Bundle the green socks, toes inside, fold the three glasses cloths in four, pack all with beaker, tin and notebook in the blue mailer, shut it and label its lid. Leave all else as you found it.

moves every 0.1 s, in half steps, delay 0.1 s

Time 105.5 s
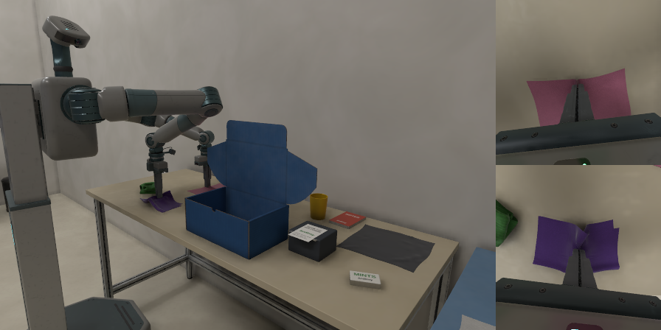C513 R398621614500600500563500422002e461509579 L444629679500600500574500567002e364534697

R498468500 L454498540500496502500
R498470502 L454498540e463494531
R498472500 L454498540e461496531
R498472500 L454498538500498500500e461494531
R498470500 L454498538e459494530
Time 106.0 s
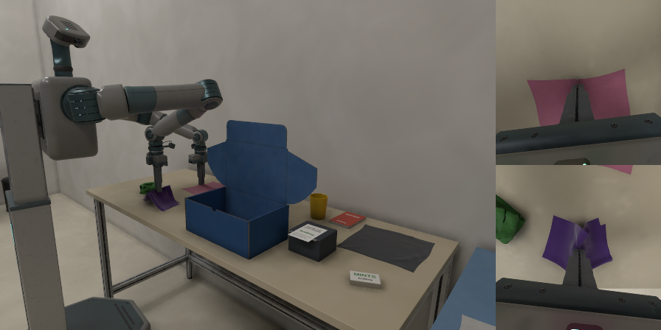C513 R398614614500600500563500422002e460503579 L435629689500600500573500569002e354533705

R496470499 L454498538500498500500
R498470500 L454498538500498500500
R498470500 L454498538500496500500
R498470500 L452500536
R496470499 L452500536
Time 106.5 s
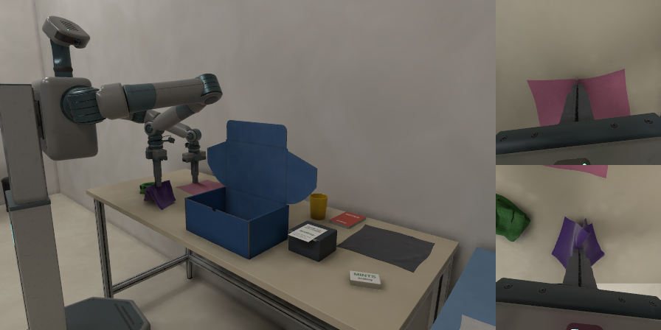C513 R397608615500600500563500422002e460497578 L425629697500600500571500570002e344532712

R496470499 L452500536500498500500
R498470500 L452500536
R498472500 L455500532500496502500e465496517
R498474500 L459500530e472494514
R498480498 L468500524
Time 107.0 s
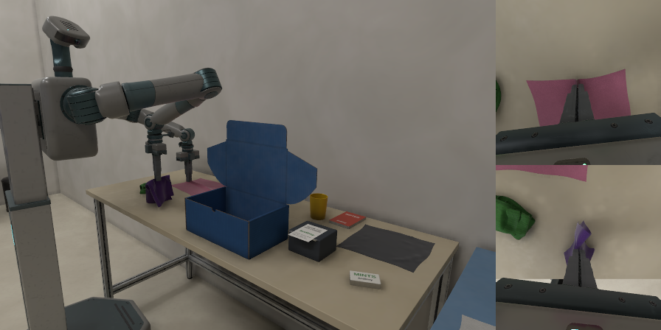C513 R397602615500600500563500422002e460493576 L414629705500600499570500572002e335531717

R500484498 L477500517
L487498508
hold
hold
hold
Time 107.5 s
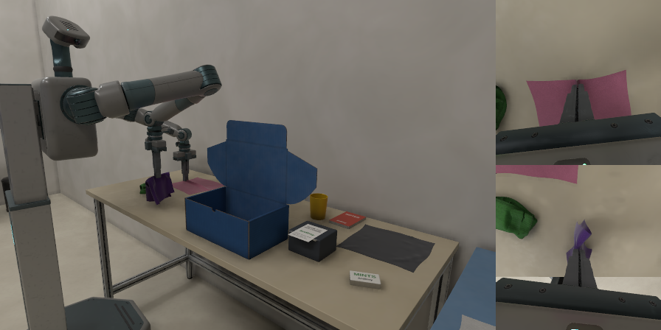C513 R397599615500600500563500422002e460491576 L410630709500600499570501572002e332530718

hold
hold
R499500496 L501498496
L501498496500500498500
hold
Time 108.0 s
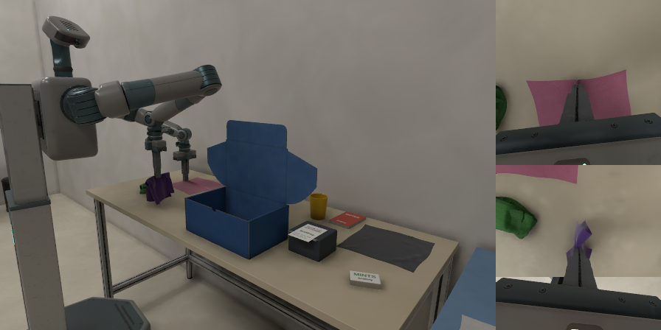C513 R397599615500600500563500422002e460491576 L411630709500600499570501572002e332530718

hold
hold
hold
hold
hold
R498500500505500505500
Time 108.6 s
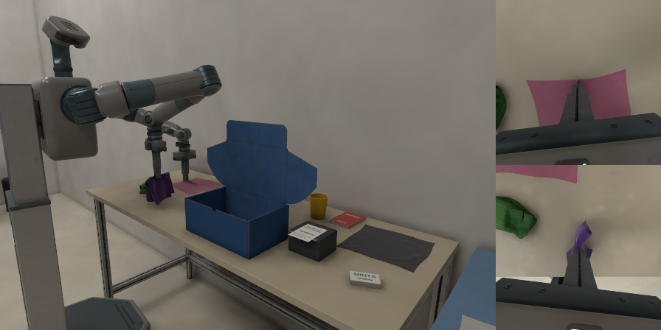C513 R397599615500600500563500422002e460491576 L411630708500600499570500572002e332530719

R496500501513500510500
R493502503520500515500e535524440
R493504503527500520500
R493504505533500525500
R491504505534500527500
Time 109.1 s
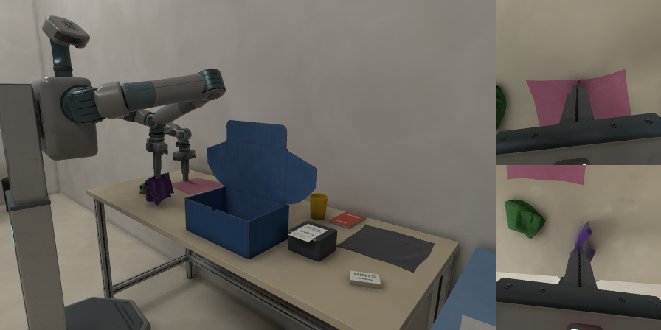C513 R396600616488598515562519424002e467498563 L411630708500600499570500572002e332530719

R491504507534500527500
R493508505534500527500e531566385 L498496498
R498512502534500527500
R501514494534500527500
R506518487533500525500
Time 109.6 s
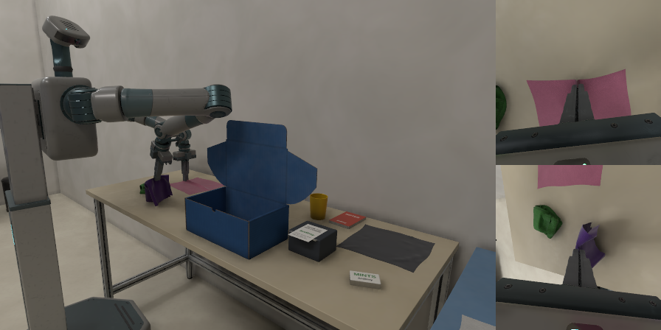C513 R395603617468586539554550433002e474513536 L411629708500600499570500572002e332530719

R511522481529500522500
R518526474522500517500
R525530467513500510500
R528534462507500505500
R530536460
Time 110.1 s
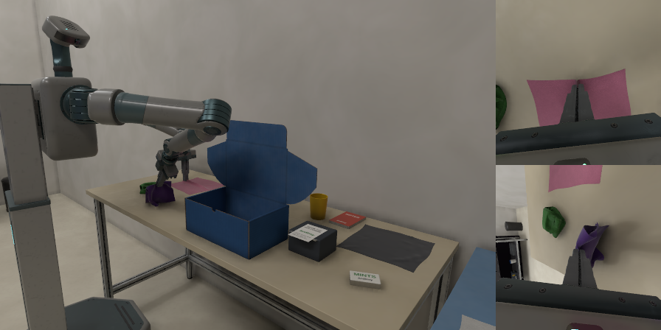C513 R400609611458575552547566442002e473522515 L411629708500600499570500572002e332530719

R530538460
R528540462e494508459
R528540462e492514456
R528540462e490516458
R528540462e489516464
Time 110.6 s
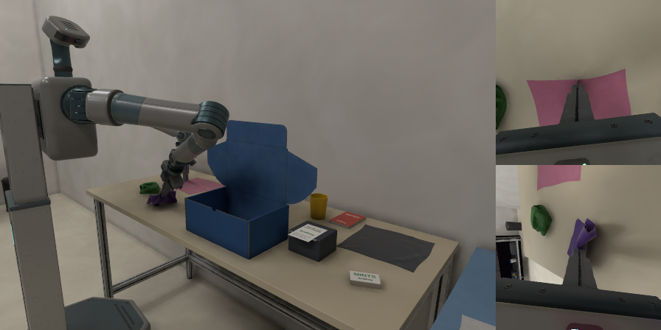C513 R407618602458574552547567442002e471524504 L411629708500600499570500572002e332530719

R528540462e491510464
R526538463e489516466
R525532467e491510466
R518526474e491512477
R513518482e494508483
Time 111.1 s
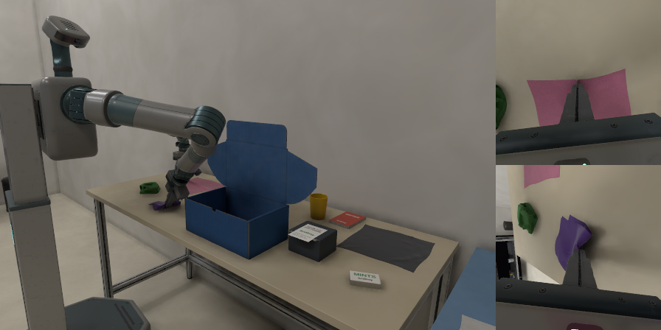C513 R413626595458574552547567442002e468527496 L411629708500600499570500572002e332530719

hold
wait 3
R496498499
hold
R494498501
hold
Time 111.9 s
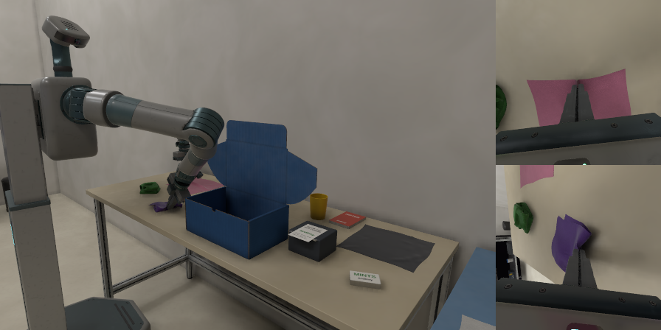C513 R414627594458575552547567442002e468528494 L411629708500600499570500572002e332530719

hold
hold
R494498501502500500510
R493496503502500500512e498508498
R493494505e498510500
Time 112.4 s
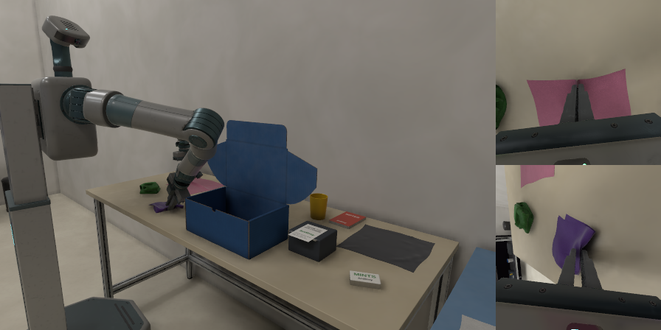C513 R413627594458574552547567443014e468528494 L411629708500600499570500572002e332530719

R493494505500500500504
R493496505
R493496503
hold
hold
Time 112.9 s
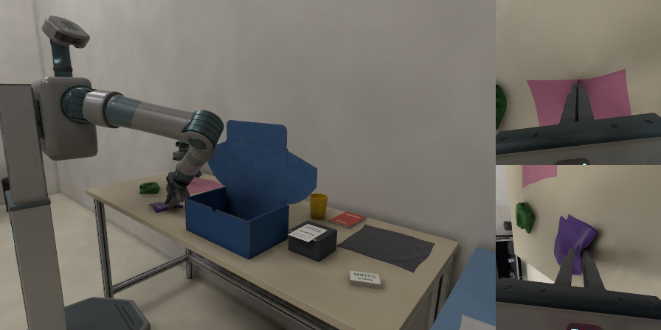C513 R413626595458574552547567443018e468529494 L411629708500600499570500572002e332530719

hold
R508492487e495496481
R518486474498500498504e489492466
R522474473493498491500e490484468
R515466480488494484503e499476490
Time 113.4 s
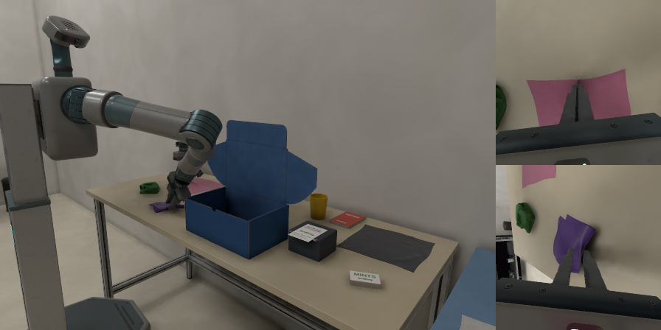C513 R415625591459575551548566442022e466528489 L411629708500600499570500572002e332530719

R505460495483488477500e513470524
R499458506478486473503
R496458514476484470500
R495460518478482469500
R493464517482478471500
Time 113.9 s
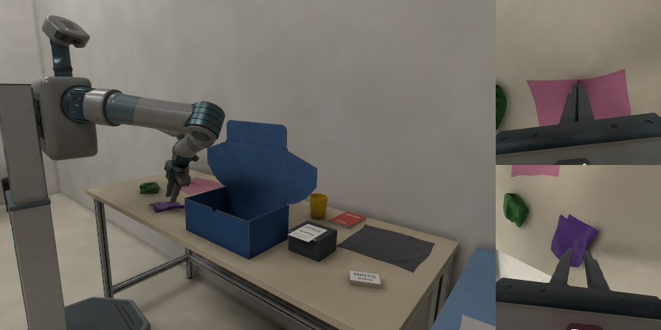C513 R416616592471589535566545439028e470521499 L411630708500600499570500572002e332530718

R491468519484472473504
R491472521485468476500
R488474525485466478500
R488474527485466478500
R490474529487468478503e501452619
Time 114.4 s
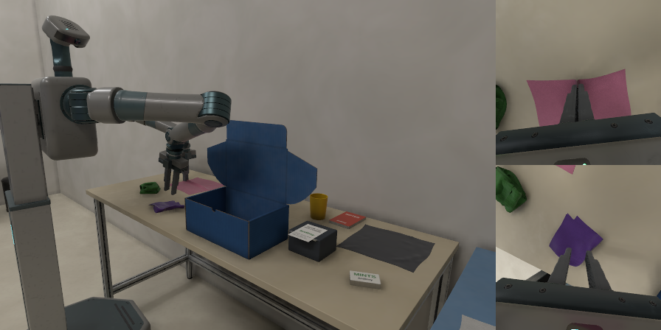C513 R415609598483597518585524454032e474513522 L411629708500600499570500572002e332530718

R490476527487468478500
R490478525489472480500
R493482517490476484500 L498498498
R494486511494484489500
R497492506
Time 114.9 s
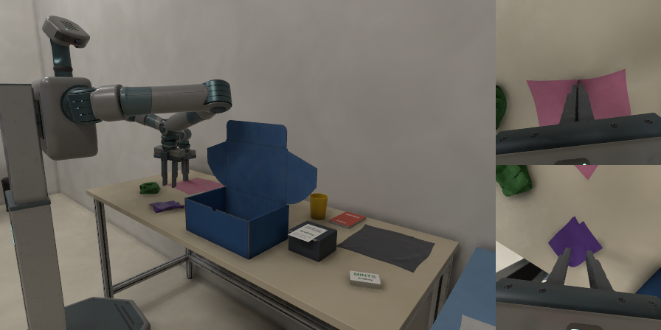C513 R413605603494599508595508471035e473504543 L411630708500600499570500572002e332530719

R498496502498496498500
hold
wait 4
R500500498
hold
hold
